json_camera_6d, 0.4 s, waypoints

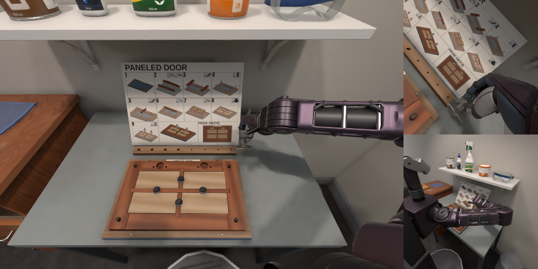R 141 11 540, 1 67 75, -18 -73 65, 8, tips 13 29 104, 20 48 105, 5 52 105, -9 35 47, -18 35 43. Base. Camera 517, 0 -67 -74
{"arm": {"position": [0.141, 0.011, 0.540], "rotation": [-0.983, 0.141, -0.119, -0.184, -0.733, 0.655], "gripper": 0.008, "thumb": [0.013, 0.029, 0.104], "index": [0.020, 0.048, 0.105], "middle": [0.005, 0.052, 0.105], "ring": [-0.009, 0.035, 0.047], "little": [-0.018, 0.035, 0.043]}, "base": [0.000, 0.000, 0.000]}

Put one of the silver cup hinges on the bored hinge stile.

{"arm": {"position": [0.044, 0.042, 0.513], "rotation": [-0.999, 0.033, -0.031, -0.046, -0.739, 0.672], "gripper": 0.000, "thumb": [0.012, 0.037, 0.102], "index": [0.020, 0.046, 0.105], "middle": [0.005, 0.045, 0.103], "ring": [-0.009, 0.035, 0.047], "little": [-0.018, 0.034, 0.044]}, "base": [0.000, 0.000, 0.000]}
